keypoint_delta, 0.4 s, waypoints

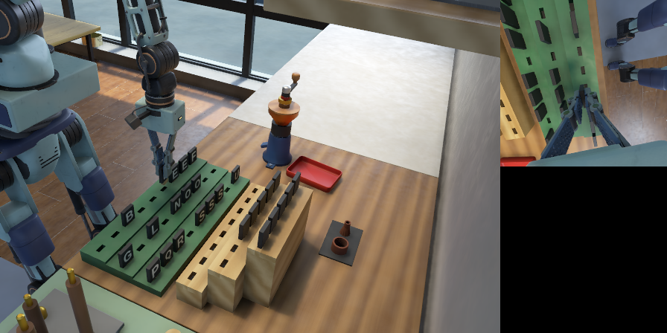R -168 610 826, -1 100 0, -94 0 33, 8. Base. Camera 714, 4 58 81, 100 -7 0

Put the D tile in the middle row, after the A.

R544418440492500519508500485
